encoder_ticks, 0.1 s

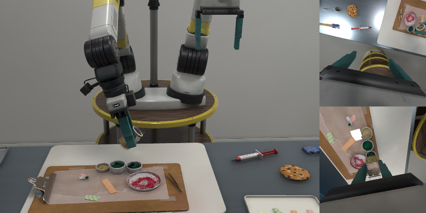R joints -10 35 -13 83 15 63 83, 666 -97 115, 0 26 -96, -100 1 0, 40. L joints -7 2 0 92 -9 88 7, 483 173 342, 0 0 -100, 0 -100 0, 110. Camera 1606 -70 581, -93 5 -36, 6 100 0
1932,2451,1898,2990,2224,2766,2989,40,1971,2071,2050,3090,1944,3044,2132,110

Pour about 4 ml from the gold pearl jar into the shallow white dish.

1902,2448,1839,3002,2147,2752,3038,1,1971,2071,2050,3090,1944,3043,2132,110
